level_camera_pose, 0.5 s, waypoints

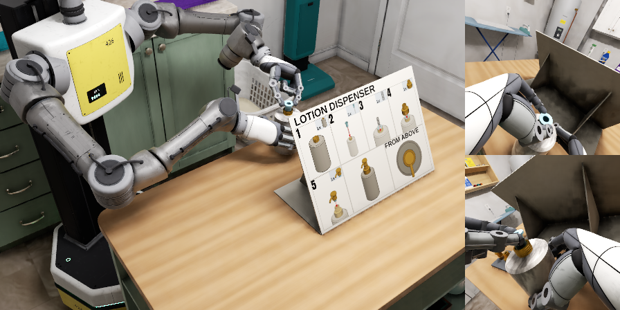R 136 836 1143, 57 53 63, 75 0 -67, 69, tips 12 9 134, 25 93 135, 6 94 135, -11 91 132. L 140 745 1152, 5 60 -80, -100 -4 -9, 10, tips 16 -32 134, 17 -69 135, 7 -48 68, -11 -47 60. Base. Camera 906, -1 63 78, 100 2 0
R534709536557553563575500433069t500500500i500500500m500500500r500500500 L535686538505560420400496491010t500500500i500500500m500500500r500500500 B500500500

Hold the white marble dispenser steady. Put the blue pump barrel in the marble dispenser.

R534709536557553563574500433055t499519499i499489499m500494500r500498500 L535690538505560420401496491000t502481494i502519494r500501500
